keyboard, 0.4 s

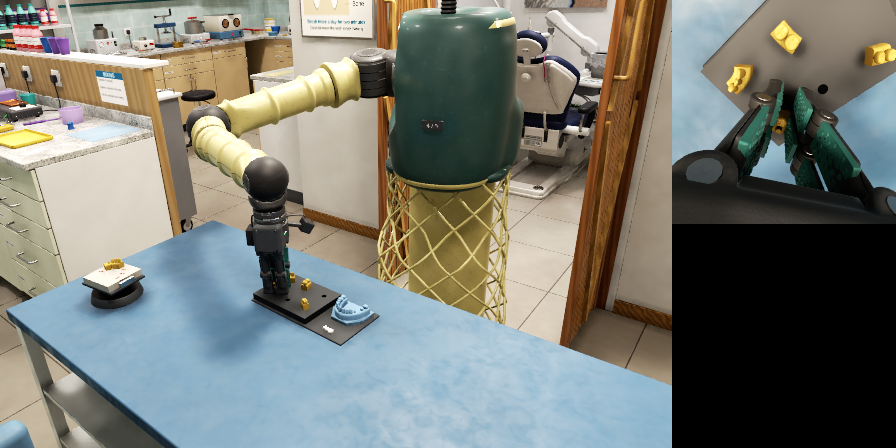R -148 572 959, 0 100 0, -12 0 -99, 14. Camera 611, -2 42 91, 100 4 0

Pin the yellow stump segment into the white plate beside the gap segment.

> r14 x4
